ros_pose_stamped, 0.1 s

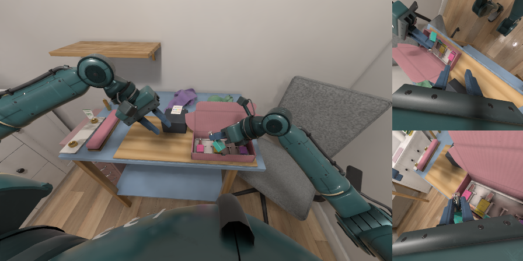R 454 18 149, 22 72 -66, 79 -52 -31, 17. L 396 188 217, 16 -48 -86, -38 78 -50, 36. Base. Camera 109 17 512, 70 15 -70, 20 -98 0
right_pose: {position: {x: 0.4536, y: 0.0185, z: 0.1493}, orientation: {x: -0.829, y: -0.376, z: -0.273, w: 0.310}}
right_gripper: {position: 0.0168}
left_pose: {position: {x: 0.3965, y: 0.1884, z: 0.2175}, orientation: {x: -0.210, y: 0.942, z: -0.259, w: 0.029}}
left_gripper: {position: 0.0356}
base: {forward: 0.0000, left: 0.0000, turn_left: 0.000}

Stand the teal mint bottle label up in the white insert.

right_pose: {position: {x: 0.4663, y: 0.0091, z: 0.1391}, orientation: {x: -0.870, y: -0.327, z: -0.261, w: 0.262}}
right_gripper: {position: 0.0088}
left_pose: {position: {x: 0.3959, y: 0.2011, z: 0.2156}, orientation: {x: -0.245, y: 0.937, z: -0.240, w: 0.062}}
base: {forward: 0.0000, left: -0.0001, turn_left: 0.000}
